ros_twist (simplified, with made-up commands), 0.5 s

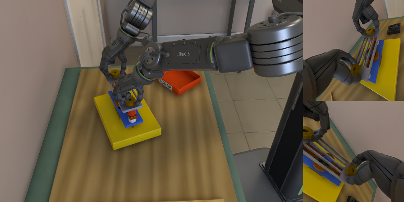R 629 -126 155, 0 0 -100, 99 14 0, 31, tips 13 17 105, 19 60 105, 5 61 105, -8 34 55, -18 33 50. L 610 25 156, 0 0 -100, -87 49 0, 31, tips 13 -17 104, 20 -60 105, 5 -62 105, -8 -33 55, -18 -33 50. Base. Camera 699 706 757, -16 -73 -66, -97 24 -3

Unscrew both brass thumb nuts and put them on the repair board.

right_twist: {linear: {x: 0.002, y: -0.001, z: 0.003}, angular: {x: 0.00, y: -0.01, z: 0.77}}
right_gripper: {position: 0.012}
right_thumb: {thumb_x: 0.002, thumb_y: 0.015, thumb_z: -0.003}
right_index: {index_x: 0.000, index_y: -0.007, index_z: 0.000}
right_middle: {middle_x: 0.000, middle_y: -0.009, middle_z: -0.003}
right_ring: {ring_x: 0.000, ring_y: 0.000, ring_z: -0.002}
right_little: {little_x: 0.001, little_y: 0.000, little_z: -0.002}
left_twist: {linear: {x: 0.000, y: -0.001, z: 0.002}, angular: {x: 0.00, y: -0.01, z: 0.76}}
left_gripper: {position: 0.027}
left_thumb: {thumb_x: 0.000, thumb_y: 0.002, thumb_z: 0.000}
left_index: {index_x: -0.001, index_y: 0.001, index_z: -0.002}
left_middle: {middle_x: 0.000, middle_y: 0.014, middle_z: 0.000}
left_ring: {ring_x: 0.000, ring_y: 0.000, ring_z: 0.000}
left_little: {little_x: 0.000, little_y: 0.000, little_z: 0.000}
cmd_vel: {linear: {x: 0.000, y: 0.000}, angular: {z: 0.000}}
